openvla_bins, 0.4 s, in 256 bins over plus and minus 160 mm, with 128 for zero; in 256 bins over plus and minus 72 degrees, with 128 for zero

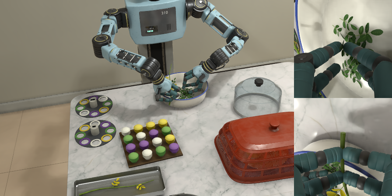R 115 7 1686, 46 63 62, -87 17 47, 0, tips 19 -6 109, 19 6 109, -19 6 109, -19 -6 109. L 194 -60 1775, -64 58 50, 76 57 31, 0, tips 18 8 131, 19 -9 132, -19 -11 131, -19 31 131. Base. Camera 1786, -9 -82 -57

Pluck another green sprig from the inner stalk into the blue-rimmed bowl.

128 128 128 128 128 128 1 128 128 128 128 128 128 128 128 128 128 128 128 128 128 128 128 128 128 0 128 128 128 128 128 128 128 128 128 128 128 128 128 128 128
